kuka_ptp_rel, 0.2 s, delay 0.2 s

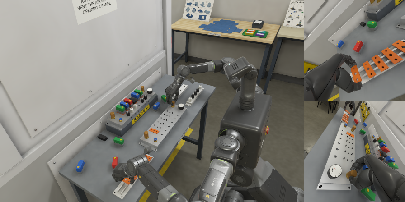R joints 102 53 -92 99 110 -59 -28, 504 -166 68, 0 -1 -100, 34 94 -1, 16, tips 15 33 123, 24 64 125, 6 64 125, -10 40 61, -21 39 55. L joints 91 96 -84 115 77 -55 24, 431 457 44, 0 -1 -100, -100 -1 0, 54, tips 15 -12 124, 24 -81 126, 6 -81 125, -10 -43 56, -22 -42 50. Torso joints 212. Base. Camera -56 893 970, 46 -66 -60, -84 -53 -6

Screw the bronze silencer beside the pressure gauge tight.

R: PTP_REL {A1 4.09, A2 -0.65, A3 -4.59, A4 5.35, A5 -14.19, A6 -1.82, A7 27.85}
R: GRIP(1.2)
R: SET_thumb({thumb_x 0.3, thumb_y -1.7, thumb_z 0.9})
R: SET_little({little_x -0.5, little_y 1.1, little_z -1.1})
L: PTP_REL {A1 0.04, A2 0.02, A3 0.05, A4 0.02, A5 0.03, A6 -0.06, A7 -0.01}
L: GRIP(38.5)
